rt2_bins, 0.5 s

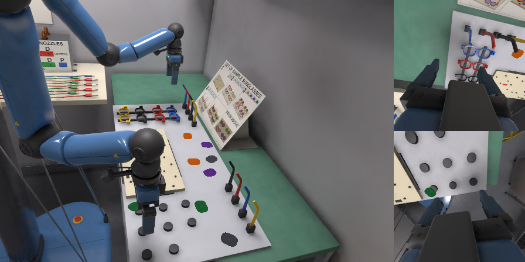R 336 -407 922, 0 0 -100, 0 -100 0, 94. L 578 342 981, 0 0 -100, 0 -100 0, 94. Base. Camera 253 -875 1503, 32 78 -54, 95 -30 13

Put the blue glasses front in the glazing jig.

0 128 128 99 128 128 128 0 128 128 100 128 128 128 0 128 128 128
